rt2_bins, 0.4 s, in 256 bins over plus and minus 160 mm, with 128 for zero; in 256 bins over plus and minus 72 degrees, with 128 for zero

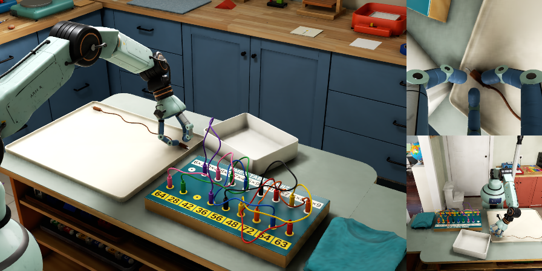R 605 -91 825, -9 -49 -87, 15 85 -50, 24, tips 0 -20 132, 17 10 132, -17 10 133. Base. Camera -552 -984 1669, 71 50 -49, 57 -82 -2

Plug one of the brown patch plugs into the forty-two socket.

0 128 128 121 128 128 127 213 128 128 128 128 128 128 128 128 128 128 128 128
